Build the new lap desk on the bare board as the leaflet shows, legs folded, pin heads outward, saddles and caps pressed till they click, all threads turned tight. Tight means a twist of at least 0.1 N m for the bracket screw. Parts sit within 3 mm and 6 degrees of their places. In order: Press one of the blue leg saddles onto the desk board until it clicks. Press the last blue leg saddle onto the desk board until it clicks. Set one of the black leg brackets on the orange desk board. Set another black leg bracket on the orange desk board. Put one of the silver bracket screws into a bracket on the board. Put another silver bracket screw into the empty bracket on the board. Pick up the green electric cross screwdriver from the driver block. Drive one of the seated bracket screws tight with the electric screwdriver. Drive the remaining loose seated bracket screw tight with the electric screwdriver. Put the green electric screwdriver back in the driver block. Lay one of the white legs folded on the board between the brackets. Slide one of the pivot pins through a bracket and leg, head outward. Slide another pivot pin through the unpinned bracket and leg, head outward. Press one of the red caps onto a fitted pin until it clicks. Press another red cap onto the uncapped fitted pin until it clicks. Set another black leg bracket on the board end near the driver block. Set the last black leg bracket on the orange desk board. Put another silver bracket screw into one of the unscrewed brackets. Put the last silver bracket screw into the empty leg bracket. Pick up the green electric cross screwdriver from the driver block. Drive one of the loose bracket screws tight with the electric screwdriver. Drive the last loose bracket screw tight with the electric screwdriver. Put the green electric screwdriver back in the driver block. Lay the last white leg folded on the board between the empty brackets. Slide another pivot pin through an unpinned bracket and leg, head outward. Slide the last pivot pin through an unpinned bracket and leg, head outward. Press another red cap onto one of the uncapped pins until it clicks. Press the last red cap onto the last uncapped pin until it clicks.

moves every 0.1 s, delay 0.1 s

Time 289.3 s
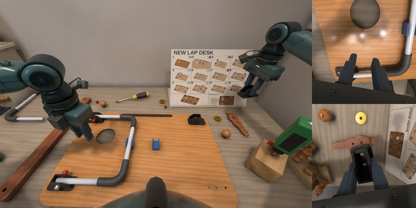C540 R599576357500600500480500598025e616540286 L445586309499600500595500468028e378528272 E500540

B491512494
B488516493
B485520491
B482524489
B479527487
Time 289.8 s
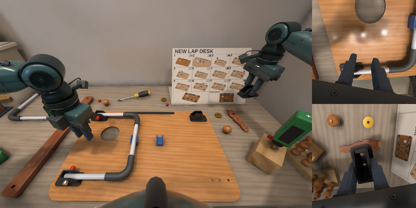C540 R599576357500600500480500598025e616540286 L445586308499600500595501468028e378528272 E500540

B477530486
B475532484
B473535483
B472537482
B471539482
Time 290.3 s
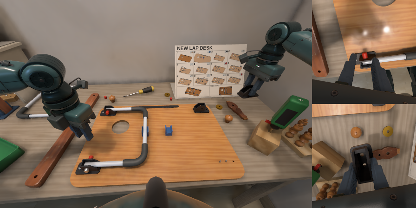C540 R599576357500600500480500598025e616540286 L445586309499600500595501468028e378528272 E500540

B471540482
B470540481
B470540481
B470540481
B470539482
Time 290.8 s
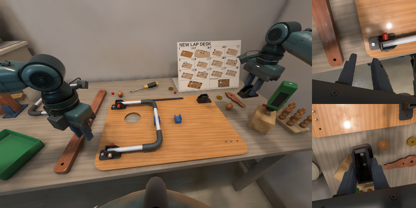C540 R599576357500600500480500598025e616540286 L445586309499600500595500468028e378528272 E500540

B471538482
B472536483
B474534483
B476532485
B478529486
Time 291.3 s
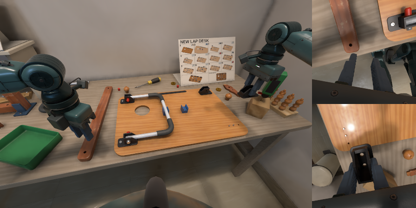C540 R599576357500600500480500598025e616540286 L445586309500600500595500468028e379528273 E500540

B480526488
B483523489
B486519491
B489515493
B491511495
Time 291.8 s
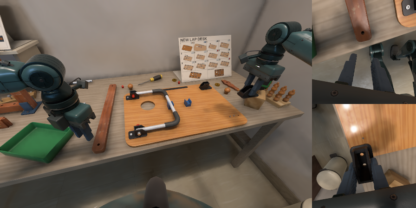C540 R599576357500600500480500598025e617540286 L445586309500600500595500468028e379528273 E500540

B494507497
hold
hold
hold
R502521492500499500500
